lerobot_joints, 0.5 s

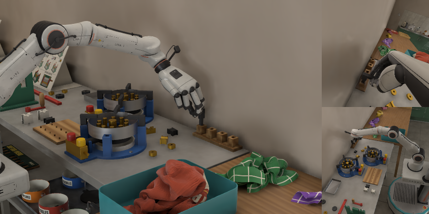R joints 5 47 62 -67 74 95, 832 -210 915, 31 -8 -95, -10 -99 5, 8, tips 21 52 176, 34 81 178, 9 81 178, -14 59 81, -31 59 74. Torso joints 437. Base. Camera -455 -1437 1513, 64 70 -31, 74 -68 -1
{"j1.pos": 4.6, "j2.pos": 46.6, "j3.pos": 61.7, "j4.pos": -67.3, "j5.pos": 74.2, "j6.pos": 95.4, "grip.pos": 6, "thumb_x.pos": 21.2, "thumb_y.pos": 51.8, "thumb_z.pos": 176.3, "index_x.pos": 34.2, "index_y.pos": 80.8, "index_z.pos": 177.9, "middle_x.pos": 9.2, "middle_y.pos": 81.0, "middle_z.pos": 177.6, "ring_x.pos": -13.8, "ring_y.pos": 58.6, "ring_z.pos": 81.0, "little_x.pos": -30.8, "little_y.pos": 59.0, "little_z.pos": 73.6, "t1.pos": 436.5, "forward.pos": 0.0, "left.pos": 0.0, "turn_left.pos": 0.0}

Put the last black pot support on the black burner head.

{"j1.pos": 4.8, "j2.pos": 42.0, "j3.pos": 61.7, "j4.pos": -62.8, "j5.pos": 85.4, "j6.pos": 96.7, "grip.pos": 0, "thumb_x.pos": 24.4, "thumb_y.pos": 80.6, "thumb_z.pos": 164.6, "index_x.pos": 31.0, "index_y.pos": 66.4, "index_z.pos": 172.3, "middle_x.pos": 7.9, "middle_y.pos": 67.8, "middle_z.pos": 171.0, "ring_x.pos": -14.8, "ring_y.pos": 59.8, "ring_z.pos": 79.4, "little_x.pos": -30.6, "little_y.pos": 59.6, "little_z.pos": 72.0, "t1.pos": 436.6, "forward.pos": 0.0, "left.pos": 0.0, "turn_left.pos": 0.0}
